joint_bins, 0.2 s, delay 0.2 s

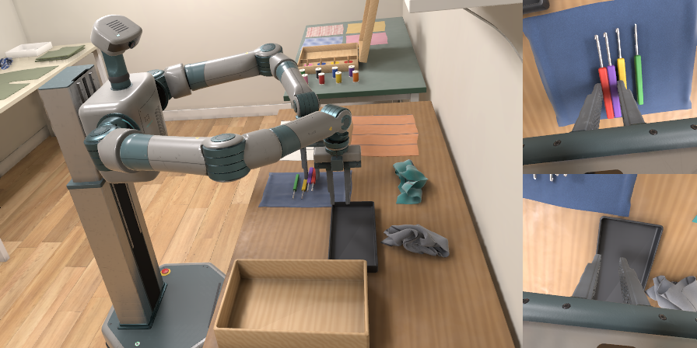R joints 98 30 -100 77 98 -85 -41, 715 -209 85, 0 0 -100, 100 -6 0, 32. L joints 96 15 -102 88 97 -79 -23, 627 14 40, -1 -1 -100, -100 8 1, 27. Torso joints 606. Base. Camera 711 -1421 895, -15 85 -50, 99 10 -13

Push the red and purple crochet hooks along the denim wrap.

128 128 128 128 128 128 128 64 126 125 129 119 127 128 124 45 128 128 128 128
